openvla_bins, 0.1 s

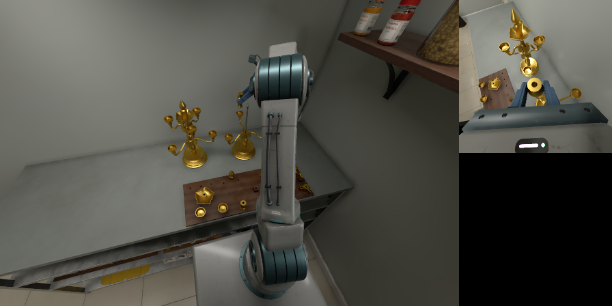R 49 -239 748, -68 42 60, 13 -74 66, 33. Base. Camera 784, 0 -67 -75

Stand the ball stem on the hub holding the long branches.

130 123 133 128 128 128 52 128 128 128
